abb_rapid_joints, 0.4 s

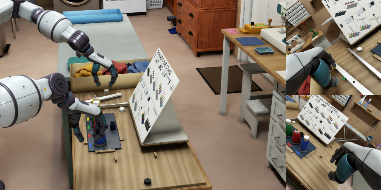R joints 137 85 -117 135 61 -56 46, 567 -329 181, 0 0 -100, 98 22 0, 33, tips 21 31 153, 33 84 154, 9 85 154. L joints 129 74 -120 118 52 -47 57, 672 366 95, 0 0 -100, -100 7 0, 39, tips 21 -28 153, 34 -87 154, 9 -88 155. Torso joints 439. Base. Camera 563 -1747 971, 13 90 -41, 99 -15 -2
T_ROB_R: MoveAbsJ [137.4,85.0,-116.8,134.5,61.2,-55.7,45.8], vmax, fine, tool0;
T_ROB_R: g_MoveTo 32.7;
T_ROB_R: Set_thumb [21.1,31.4,153.1];
T_ROB_R: Set_index [33.3,84.4,154.5];
T_ROB_R: Set_middle [8.6,84.7,154.1];
T_ROB_L: MoveAbsJ [129.3,74.2,-120.4,118.3,51.8,-46.5,57.3], vmax, fine, tool0;
T_ROB_L: g_MoveTo 38.8;
T_ROB_L: Set_thumb [20.8,-28.2,153.0];
T_ROB_L: Set_index [33.9,-87.3,154.3];
T_ROB_L: Set_middle [9.3,-87.6,154.5];
Set_torso [439.1];
Set_base [0.0,0.0,0.0];

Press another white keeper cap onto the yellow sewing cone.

T_ROB_R: MoveAbsJ [137.3,85.1,-116.8,134.5,61.2,-55.7,45.7], vmax, fine, tool0;
T_ROB_R: Set_thumb [20.9,31.4,153.1];
T_ROB_R: Set_index [33.2,84.3,154.5];
T_ROB_R: Set_middle [8.6,84.6,154.1];
T_ROB_L: MoveAbsJ [127.9,76.2,-122.5,112.5,52.3,-40.8,53.1], vmax, fine, tool0;
T_ROB_L: g_MoveTo 39.1;
T_ROB_L: Set_thumb [20.9,-27.9,153.0];
T_ROB_L: Set_index [33.2,-87.2,154.2];
T_ROB_L: Set_middle [9.3,-87.7,154.5];
Set_base [0.0,-0.1,0.0];
